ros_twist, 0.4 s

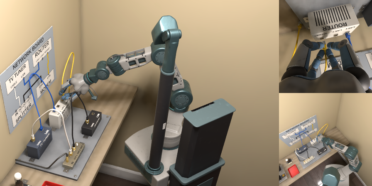R 491 344 148, 49 58 -66, 1 75 66, 14, tips 0 -20 158, 20 0 158, 0 13 160, -16 0 158. Base. Camera -910 912 1312, 64 -47 -61, -55 -83 7

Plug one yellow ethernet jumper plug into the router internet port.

twist: {linear: {x: 0.002, y: 0.001, z: -0.006}, angular: {x: 0.00, y: 0.00, z: 0.00}}
gripper: {position: 0.000}
thumb: {thumb_x: 0.000, thumb_y: 0.000, thumb_z: 0.000}
index: {index_x: 0.000, index_y: 0.000, index_z: 0.000}
middle: {middle_x: 0.000, middle_y: 0.000, middle_z: 0.000}
ring: {ring_x: 0.000, ring_y: 0.000, ring_z: 0.000}
cmd_vel: {linear: {x: 0.000, y: 0.000}, angular: {z: 0.000}}
